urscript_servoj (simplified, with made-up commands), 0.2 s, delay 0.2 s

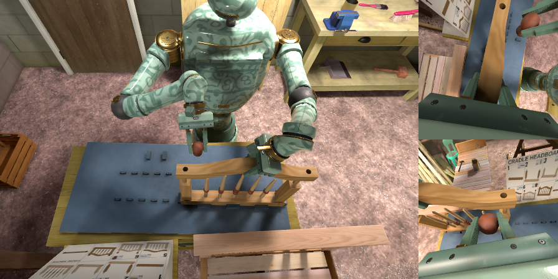R joints 79 36 -55 129 94 -134 116, 501 -146 387, 75 4 -66, 6 -100 1, 38. L joints 94 1 -44 47 127 -135 1, 582 7 405, -4 -42 -91, -100 8 0, 37. Torso joints 367. Base. Camera 859 -162 1064, -50 7 -86, 7 100 4
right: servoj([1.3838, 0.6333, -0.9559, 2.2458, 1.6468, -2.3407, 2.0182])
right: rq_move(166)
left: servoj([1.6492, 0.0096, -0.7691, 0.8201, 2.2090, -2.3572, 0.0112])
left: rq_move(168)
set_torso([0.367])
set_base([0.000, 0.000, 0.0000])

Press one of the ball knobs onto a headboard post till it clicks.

right: servoj([1.4051, 0.6211, -0.9660, 2.2422, 1.6648, -2.3489, 2.0354])
right: rq_move(189)
left: servoj([1.6484, 0.0015, -0.7698, 0.8240, 2.2022, -2.3472, 0.0122])
left: rq_move(255)
set_base([0.000, 0.000, -0.0002])
